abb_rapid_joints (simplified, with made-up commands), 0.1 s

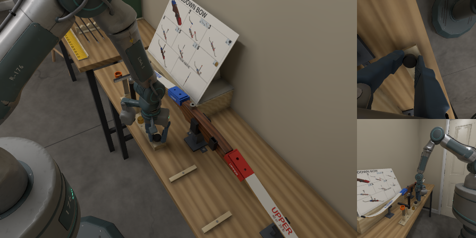R joints -27 49 115 0 16 -41, 453 220 44, 0 0 -100, -93 37 0, 30. Torso joints 258. Base. Camera 389 -381 843, 17 63 -76, 97 -23 3
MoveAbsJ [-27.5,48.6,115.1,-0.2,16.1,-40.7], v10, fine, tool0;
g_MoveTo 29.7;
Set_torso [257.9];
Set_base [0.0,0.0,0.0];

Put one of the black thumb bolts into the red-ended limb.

MoveAbsJ [-26.8,43.7,116.5,0.8,19.3,-42.7], v200, fine, tool0;
g_MoveTo 0.0;
Set_base [0.3,-0.2,0.0];
